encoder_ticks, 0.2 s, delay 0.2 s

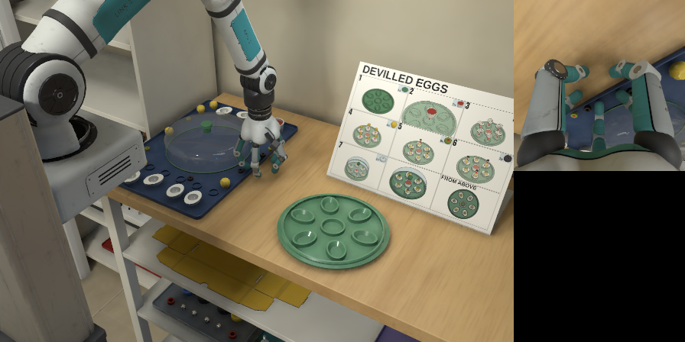R joints 7 58 97 0 25 -98, 586 -68 21, 0 0 -100, -1 100 0, 59, tips 0 -38 147, 35 -12 146, 22 30 146, -22 30 146, -36 -12 146. Torso joints 863. Base. Camera -402 -757 867, 66 47 -58, 56 -83 -4
2132,2710,3148,2045,2333,936,59,0,-38,147,35,-12,146,22,30,146,-22,30,146,-36,-12,146,863,0,0,2048

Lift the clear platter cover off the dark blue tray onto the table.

2164,2715,3136,2046,2337,904,50,0,-38,146,36,-12,146,22,30,146,-23,30,146,-36,-12,146,863,0,0,2048
